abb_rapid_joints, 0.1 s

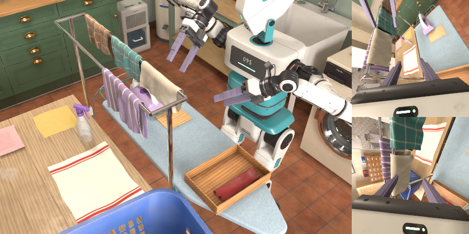R joints 142 35 -95 110 -89 77 168, 491 -77 1328, 77 16 -62, -64 5 -77, 85. L joints 106 71 -74 119 -62 57 121, 447 134 1249, 42 -73 -54, -75 6 -66, 63. Torso joints 398. Base. Camera 1276 843 2102, -49 -58 -66, -76 65 -1
T_ROB_R: MoveAbsJ [141.5,35.0,-94.5,110.2,-88.6,77.2,167.6], vmax, fine, tool0;
T_ROB_R: g_MoveTo 85.4;
T_ROB_L: MoveAbsJ [106.4,71.3,-74.3,119.3,-62.2,57.1,121.2], vmax, fine, tool0;
T_ROB_L: g_MoveTo 63.2;
Set_torso [398.0];
Set_base [0.0,0.0,0.0];

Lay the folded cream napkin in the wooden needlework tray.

T_ROB_R: MoveAbsJ [141.9,30.3,-94.6,105.1,-87.0,79.8,167.4], vmax, fine, tool0;
T_ROB_R: g_MoveTo 92.4;
T_ROB_L: MoveAbsJ [102.8,72.8,-73.8,116.1,-53.3,58.6,115.2], vmax, fine, tool0;
T_ROB_L: g_MoveTo 66.2;
Set_base [-0.1,0.0,0.0];
